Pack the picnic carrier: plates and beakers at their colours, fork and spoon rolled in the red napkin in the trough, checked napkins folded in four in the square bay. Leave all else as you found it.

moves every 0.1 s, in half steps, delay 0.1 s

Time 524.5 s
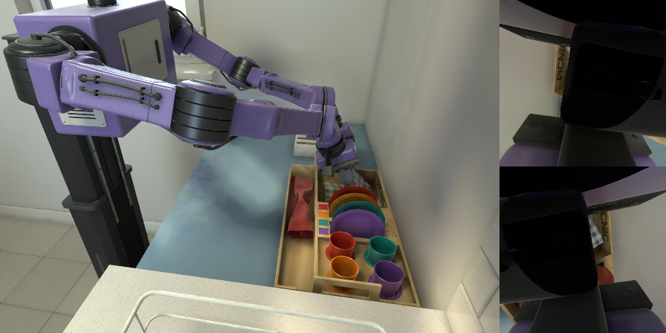C532 R566625418546588505588455483003e482547362 L570625437542588477413546516003e496576516

hold
R494504502 L496504502
R488508501500500498500 L490508502
R480516503e495510488 L480516503500500498500
R476520505 L474520505
R472524507500500498500 L470524507
R472524505 L470526507500500498500
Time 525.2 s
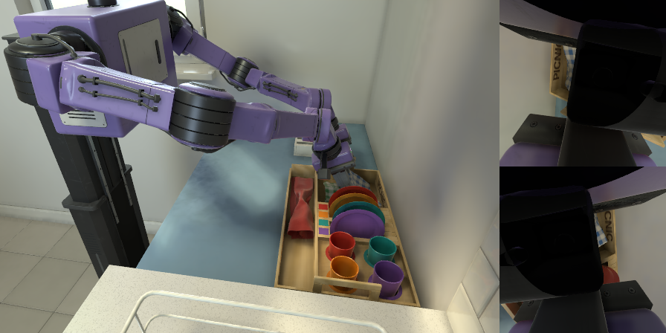C532 R563628418547588505587454483003e481548361 L567628437542588477413546516003e494577518

R472524505500500496500 L472524507
R474522505 L476522505500500496500
R476520505 L476520505e483514511
R478518505498500498500 L478520505
R482514503 L482516503498500498500
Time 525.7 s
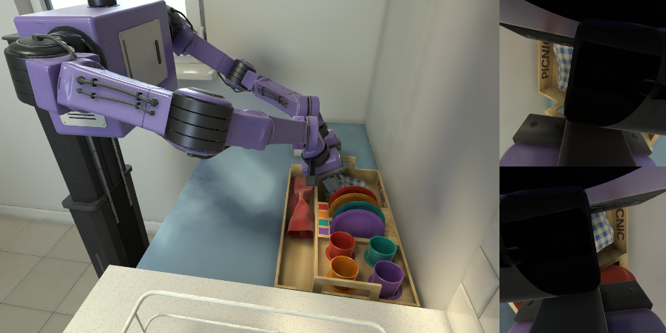C532 R558632419549587505586453483003e481549359 L562632438544587477414548516003e492579521

R484512503 L486512503
R490508502
Re496508496
L498502500
hold
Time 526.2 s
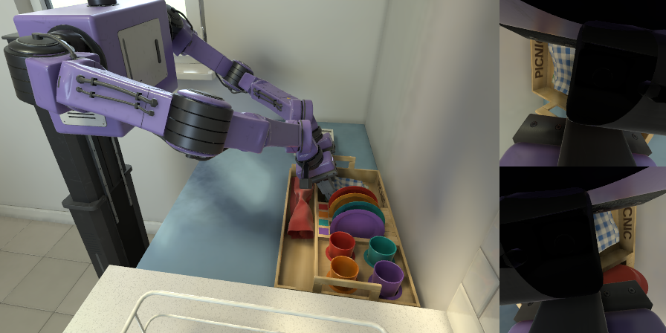C532 R555634420549587504586452484003e480550359 L559634439545586477414549516003e490581522

hold
hold
R500498500500500498510 L500500500500500500510
R500498500500500498504 L500498500500500500505
L500498500500500500506
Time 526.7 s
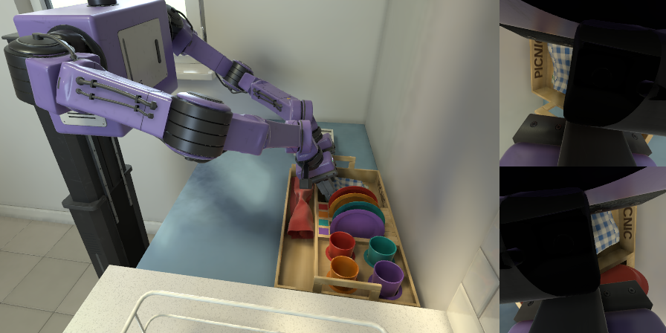C532 R555634420550587504586452484011e480551359 L559635439545586477414549516013e490581522

R500496500500500500509 L498496500
R498494500500500500515 L498494502500500500505
R494488502 L494490502
R490482502 L490482502
R486474503 L486474503
